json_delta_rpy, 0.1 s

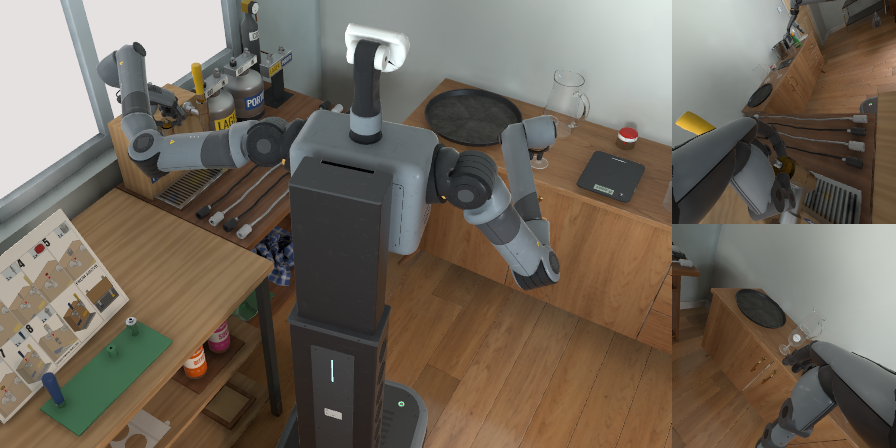R 509 -327 212, 0 0 -100, 100 0 0, 96, tips 17 -13 122, 29 106 123, 6 107 125, -18 107 121. L 306 654 269, 0 0 -100, -60 80 0, 8, tips 16 -29 105, 25 -62 107, 6 -45 63, -14 -43 57. Base. Camera -1064 -321 1395, 69 24 -68, 32 -95 -1

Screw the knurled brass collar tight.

{"left": {"position": {"x": 0.1, "y": 0.0, "z": 3.0}, "grip": 0.00}}
